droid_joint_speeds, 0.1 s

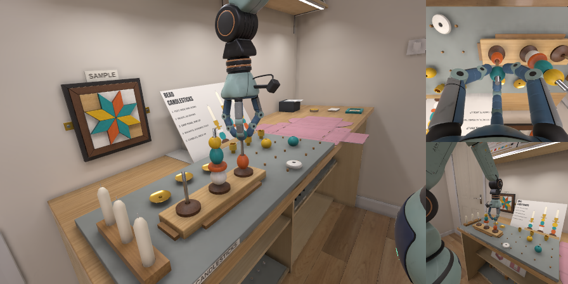R joints 1 17 118 1 38 -62, 404 -2 957, -1 1 -100, 50 87 0, 25, tips 0 -19 146, 18 10 146, -19 11 146. Torso joints 287. Base. Camera 87 421 1109, 68 -67 -31, -72 -69 -9

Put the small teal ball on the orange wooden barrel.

[-0.04, 0.25, 0.07, -0.13, -0.34, 0.15, 0.93, 0.000, -0.030, 0.000, 0.030, 0.020, 0.010, -0.040, 0.020, 0.010, 0.000, 0.000, 0.000, 0.00]
